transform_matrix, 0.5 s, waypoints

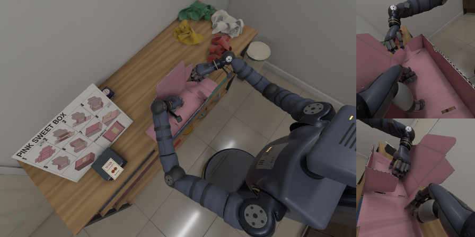R 625 -191 893, 26 37 -89, 50 74 45, 6, tips 15 36 124, 21 57 125, 4 58 125, -12 58 121, -28 60 109. L 597 19 877, 1 0 -100, -7 100 0, 57, tips 14 -11 124, 21 -84 125, 4 -82 125, -12 -85 121, -27 -87 109. Base. Camera 311 287 1749, 26 -25 -93, -76 -65 -4
right matrix: -0.828 0.499 0.257 0.625 0.561 0.739 0.372 -0.191 -0.004 0.453 -0.892 0.893; gripper: 0.006; thumb: 0.015 0.036 0.124; index: 0.021 0.057 0.125; middle: 0.004 0.058 0.125; ring: -0.012 0.058 0.121; little: -0.028 0.060 0.109
left matrix: -0.997 -0.074 0.014 0.597 -0.074 0.997 -0.004 0.019 -0.014 -0.005 -1.000 0.877; gripper: 0.057; thumb: 0.014 -0.011 0.124; index: 0.021 -0.084 0.125; middle: 0.004 -0.082 0.125; ring: -0.012 -0.085 0.121; little: -0.027 -0.087 0.109
base: 0.000 0.000 0.000

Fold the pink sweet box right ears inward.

right matrix: -0.755 0.619 0.218 0.606 0.656 0.711 0.252 -0.147 0.001 0.333 -0.943 0.897; gripper: 0.007; index: 0.021 0.058 0.125; ring: -0.012 0.059 0.121
left matrix: -0.997 -0.077 0.001 0.597 -0.077 0.997 0.005 0.023 -0.001 0.005 -1.000 0.859; gripper: 0.058; thumb: 0.015 -0.011 0.125; index: 0.021 -0.083 0.125; middle: 0.004 -0.083 0.125
